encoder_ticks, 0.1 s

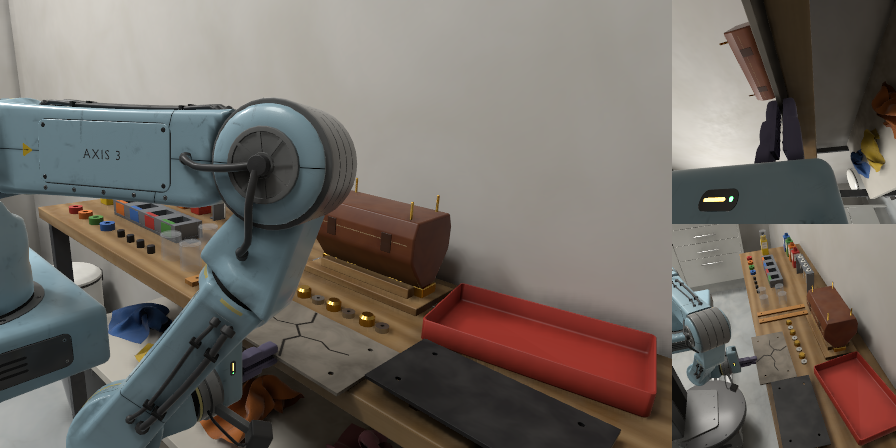R joints 64 80 -7 136 -17 -143 -65, 328 -234 4, 100 0 0, 0 1 -100, 4. Torso joints 540. Base. Camera -27 -654 350, 72 63 -28, 67 -74 5
2771,2959,1964,3601,1853,424,1304,4,540,0,0,2048

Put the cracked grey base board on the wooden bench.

2774,2963,1967,3596,1846,431,1298,0,539,0,0,2048
